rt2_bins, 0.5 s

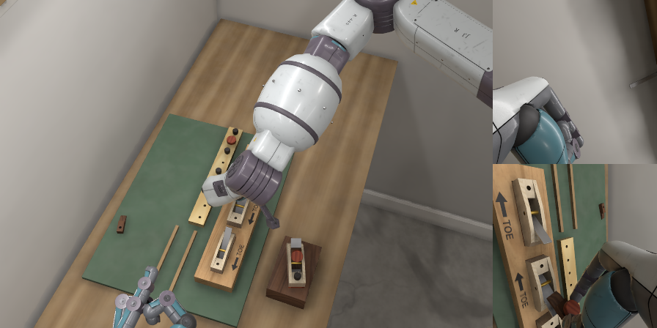R 632 -162 129, -3 -73 -69, 83 36 -42, 10, tips 22 35 153, 24 76 155, 9 56 79. L 602 223 431, 34 -92 18, -94 -34 0, 0, tips 29 -54 100, 26 -60 154, 8 -54 93. Base. Camera 369 444 1130, 22 -54 -81, -92 -38 1

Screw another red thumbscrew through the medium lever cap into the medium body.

0 129 129 123 135 136 126 255 128 128 128 128 128 128 128 128 128 128 128 128 128 128 128 255 128 128 128 128 128 128 128 128 128 128 128 128
